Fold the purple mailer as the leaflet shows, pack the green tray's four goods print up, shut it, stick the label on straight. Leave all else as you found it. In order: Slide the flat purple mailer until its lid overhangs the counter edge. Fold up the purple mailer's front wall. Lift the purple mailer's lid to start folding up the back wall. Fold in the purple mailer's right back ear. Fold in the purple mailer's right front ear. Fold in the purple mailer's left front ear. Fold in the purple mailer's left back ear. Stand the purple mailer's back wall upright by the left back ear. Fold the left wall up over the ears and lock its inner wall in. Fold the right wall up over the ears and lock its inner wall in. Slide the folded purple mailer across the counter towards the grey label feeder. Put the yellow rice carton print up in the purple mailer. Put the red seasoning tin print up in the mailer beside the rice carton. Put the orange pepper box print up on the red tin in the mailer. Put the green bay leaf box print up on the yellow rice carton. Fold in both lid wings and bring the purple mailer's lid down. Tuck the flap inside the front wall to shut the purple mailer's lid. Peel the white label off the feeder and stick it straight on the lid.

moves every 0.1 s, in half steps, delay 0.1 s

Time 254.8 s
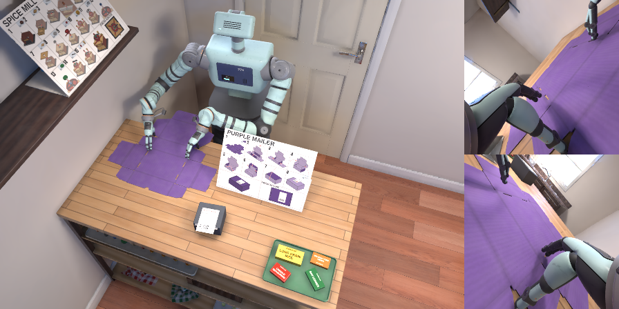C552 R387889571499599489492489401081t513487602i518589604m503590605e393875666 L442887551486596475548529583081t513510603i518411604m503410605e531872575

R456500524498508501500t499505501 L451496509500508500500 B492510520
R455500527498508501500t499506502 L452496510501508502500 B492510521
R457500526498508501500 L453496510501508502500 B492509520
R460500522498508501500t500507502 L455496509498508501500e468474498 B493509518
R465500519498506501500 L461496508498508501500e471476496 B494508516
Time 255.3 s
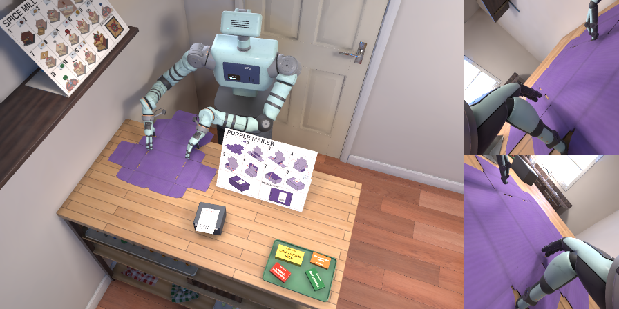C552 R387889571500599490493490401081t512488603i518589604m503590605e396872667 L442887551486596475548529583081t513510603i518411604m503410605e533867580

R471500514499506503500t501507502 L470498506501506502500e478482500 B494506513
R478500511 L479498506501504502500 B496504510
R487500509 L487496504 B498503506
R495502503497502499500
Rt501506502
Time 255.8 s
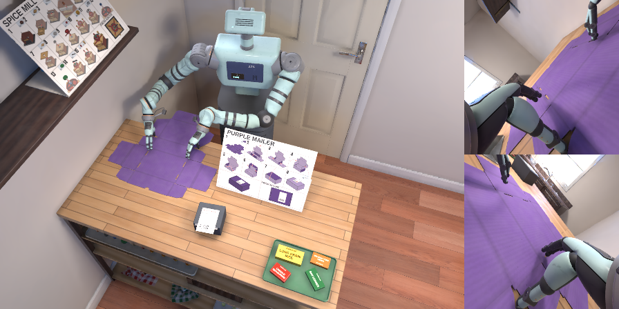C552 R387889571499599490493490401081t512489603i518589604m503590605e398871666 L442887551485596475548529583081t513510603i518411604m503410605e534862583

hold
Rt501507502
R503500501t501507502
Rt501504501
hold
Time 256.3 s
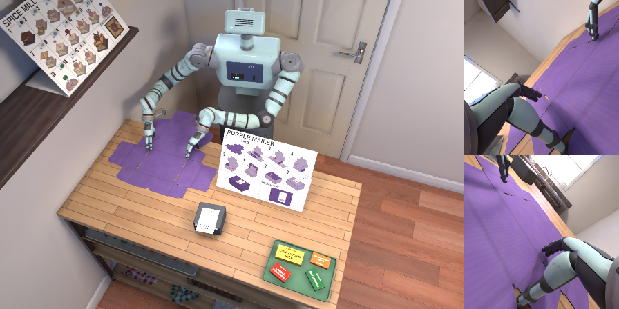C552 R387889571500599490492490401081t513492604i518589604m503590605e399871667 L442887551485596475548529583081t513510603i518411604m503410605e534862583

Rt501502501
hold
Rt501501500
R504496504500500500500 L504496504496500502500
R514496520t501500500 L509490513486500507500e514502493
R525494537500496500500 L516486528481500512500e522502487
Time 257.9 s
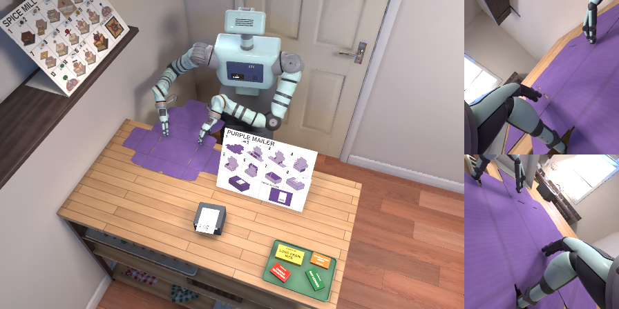C552 R404889595500599489509489401081t513489603i518589604m503590605e408869692 L456887575486596476549528583081t513510603i518411604m503410605e544869584

R494438496 L501440493505506497500e488462470
R486432489504498500500 L503436483509512491500e492460470
R473432482507494501500 L506438471515524486500e500454464
R463434476510492502500 L505440460521534483500e508440454
R459434471512494501500 L505440455522538482500e512418443
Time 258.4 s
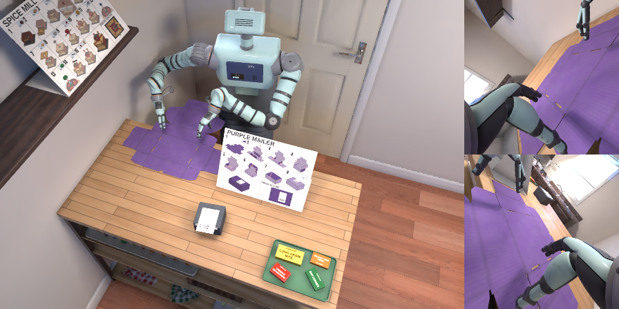C552 R400874593501600493512493401081t513489603i518589604m503590605e395857687 L457872572490598485559518579081t513510603i518411604m503410605e542859576

R463438474510494502500 L504446458521534483500e512410447
R478462486505496502500 L504466476511520490500e506444471
L504484496504506498500
hold
hold
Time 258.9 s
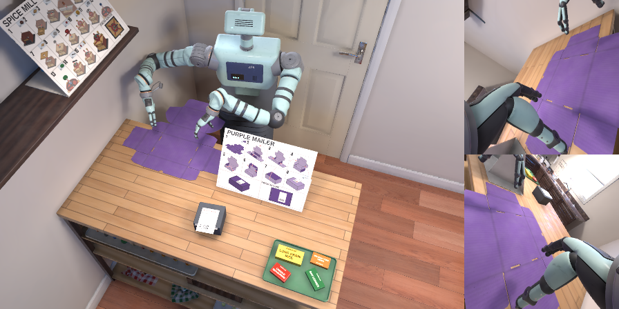C552 R392862588500600500516500401081t513489603i518589604m503590605e385843679 L458862564500600500577500564081t513510603i518411604m503410605e545843565

hold
hold
L502500499
R503498501
hold
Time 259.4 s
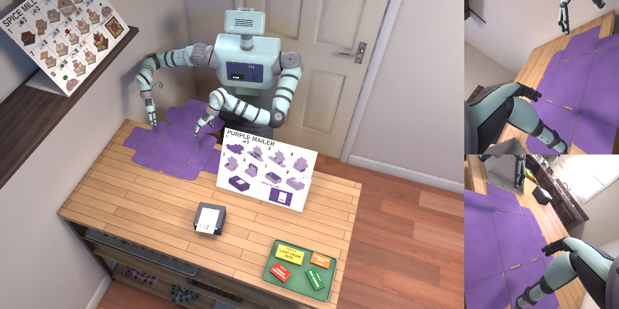C552 R392862588500600500516500401081t513489603i518589604m503590605e385844679 L458862564500600500577500564081t513510603i518411604m503410605e545843565

L502498504
hold
hold
Rt505504501i500503499m500501500
Rt529521501i501508497m500508499
Rt548547490i503521488m500521494
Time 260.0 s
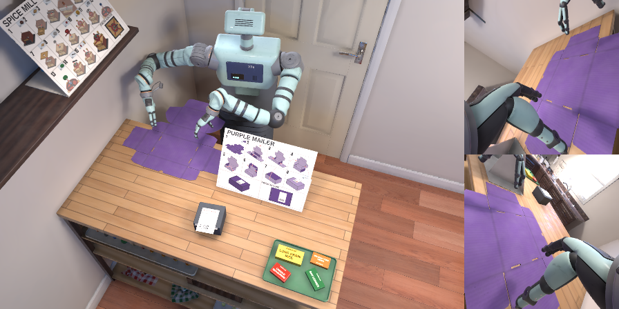C552 R392862588500600500516500401081t514490603i518590604m503590605e385844679 L457862564500600500577500564081t513510603i518411604m503410605e545843565

Rt544569473i504527481m500528489
Rt513576461i504523481m500526486
Rt489557467i502514486m500519486
Ri501504496m500508493
Ri500499500m500502498
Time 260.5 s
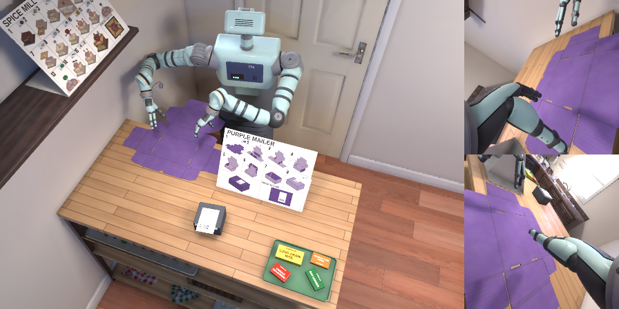C552 R392862588500600500516500401034t562574569i522617585m503623591e385844679 L457862564500600500577500564081t513510603i518411604m503410605e545843565

Rt494503500i499484510m501490507
Rt500499501i498464511m501470512
Rt503496503i498456502m501454507
Rt504496503i498466495m500459499
Rm500474493
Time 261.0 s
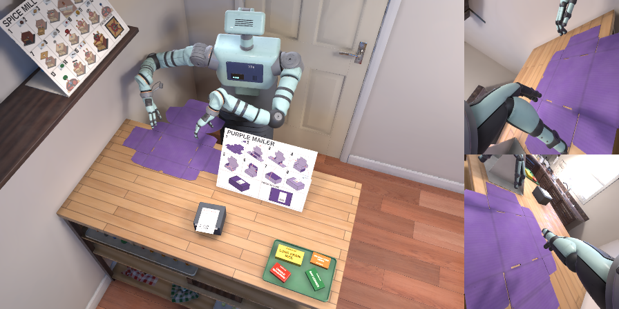C552 R392862588500600500516500401000t551584565i520584595m504597600e385844679 L457862564500600500577500564081t513510603i518411604m503410605e545843565

Rt502498501i500494496
hold
R503496501
R500506478500504500500 L496508524500508500500e500490496
R495520440500508500500 L486524558498522501500e496494500
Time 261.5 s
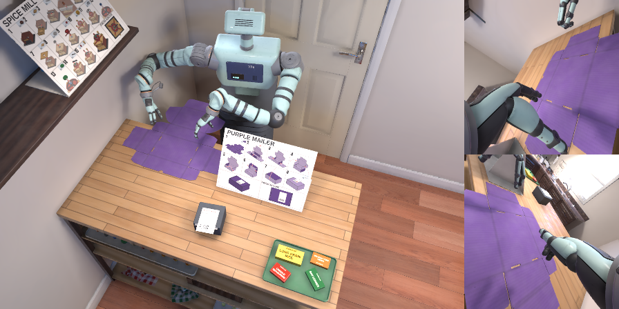C552 R392862588500600500516500401000t554580567i520567588m504571593e385844679 L457862564500600500577500564081t513510603i518411604m503410605e545843565

R490526416500512500500e485508425 L479534575499530503500e487514511
R491528409498514501500e491514418 L475538581501532502500
R492528411498514501500e498520419 L476536583501532502500
R492528412498514501500e506524417 L477536585499532503500
R492528412496514502500e513528413 L477536585499532503500
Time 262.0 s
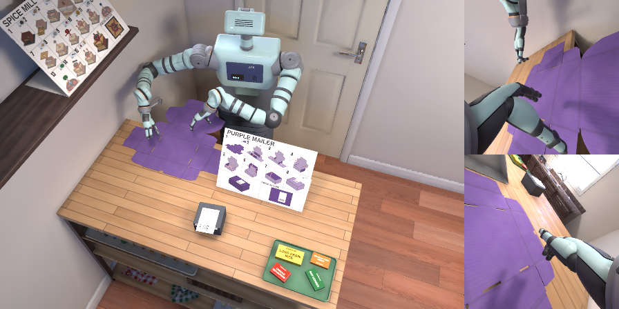C552 R389870567500600501506501400000t554580567i520567588m504571593e382846660 L451872583499600500591501542081t513510603i518411604m503410605e541847568

R492528411496514502500e519530412 L479536584499532503500
R493528410498514501500e525528412 L481540570499526503500e479502512
R493530410498512501500e531524413 L486546549501518502500e486490503
R495536427498510501500e533524430 L495546527503510501500e495490498
R498544450497508504500 L501542511e499498498
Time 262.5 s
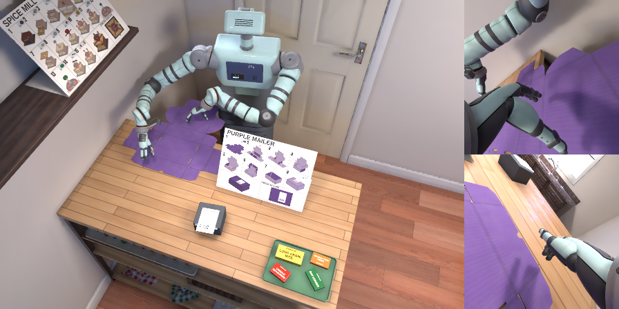C552 R386880542501600501493501400000t554580567i520567588m504571593e387852636 L445884603497600499599503517081t513510603i518411604m503410605e535850573

R504546476497506504500 L502534504e503508501
R505546497 L502526504
R504532507 L503514501
R503512505 L503504501
hold
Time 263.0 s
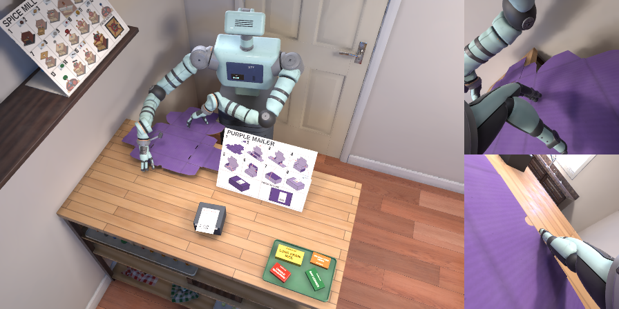C552 R386892535500600500489500401000t554580567i520567588m504571593e392858631 L445893604496600500599504515081t513510603i518411604m504410605e536852574

hold
R504498503
R506496513
R510496524
R513496531
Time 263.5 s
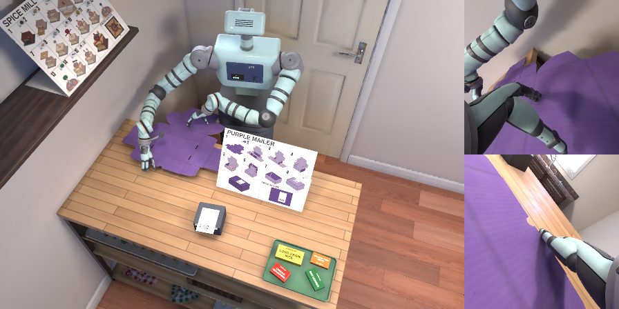C552 R387892537500600500488500401000t554581567i520567588m504571593e392859632 L445893604496600500599504515081t513510603i518411604m504410605e536852574

R513496531
R512496530t502499500 Lm499500500
R513498527
R512498519 Lm497497500
R506496508500498500500t506496502 L501496497498500501500m497494500
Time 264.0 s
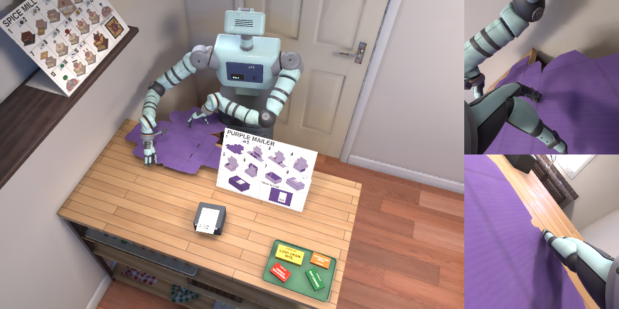C552 R390892544500600500488500401000t549584565i520567588m504571593e390859640 L445894604497600500599503515081t513511603i518411604m506416606e536852574

Rt506495502 Lm497495500
Rt505496502 L503498501m498497499
hold
L501492502
L501466502m500499500
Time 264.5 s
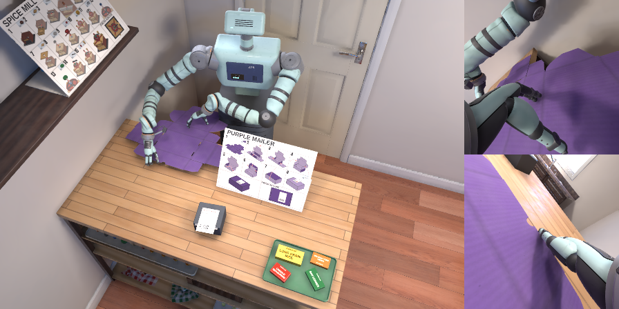C552 R390892544500600500488500401000t556579567i520567588m504571593e390859640 L445893604496600499599504515081t513511603i518411604m502409605e536852574

L499444494500502500500
Rt499501500 L489446468497512499500m501501500
Rt498502499 L479460439493522499500m501502500
L471476418491530500500
L466488409491534500500
